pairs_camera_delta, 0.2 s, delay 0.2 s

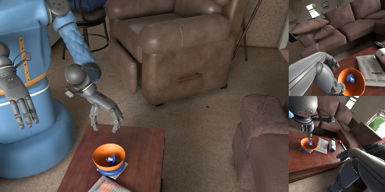R -403 58 932, -1 82 57, 59 46 -66, 96, tips 17 -13 122, 29 106 123, 6 107 125, -18 107 121. L -142 115 994, -2 95 33, -100 -4 4, 51, tips 17 -13 123, 27 -80 124, 6 -80 124, -16 -80 121. Camera 843, 1 -82 -57

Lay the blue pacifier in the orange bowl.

R: position x=+0 y=+0 z=+0 rotation rx=-0.1 ry=+0.0 rz=+0.0 | L: position x=-7 y=-33 z=+4 rotation rx=+0.3 ry=-0.1 rz=+0.2 grip=+1 thumb thumb_x=+0 thumb_y=+0 thumb_z=+0 index index_x=+0 index_y=+0 index_z=+0 middle middle_x=+0 middle_y=+0 middle_z=+0 ring ring_x=+0 ring_y=+0 ring_z=+0
